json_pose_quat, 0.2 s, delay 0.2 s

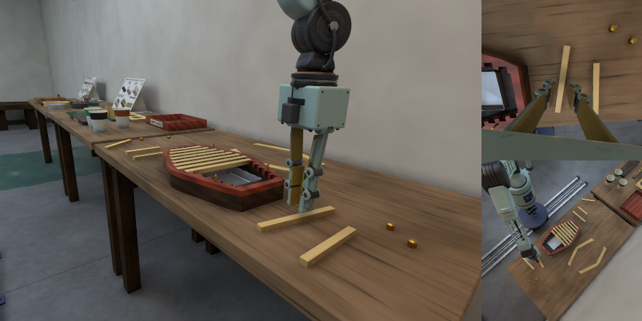R 752 -412 57, 0 0 -100, -23 -97 0, 28. Camera 273 -741 307, 64 71 -29, 75 -66 4
{"arm": {"position": [0.752, -0.412, 0.057], "rotation": [0.001, -0.993, 0.118, 0.001], "gripper": 0.028}}

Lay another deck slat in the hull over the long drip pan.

{"arm": {"position": [0.752, -0.412, 0.044], "rotation": [0.000, -0.993, 0.118, 0.001]}}
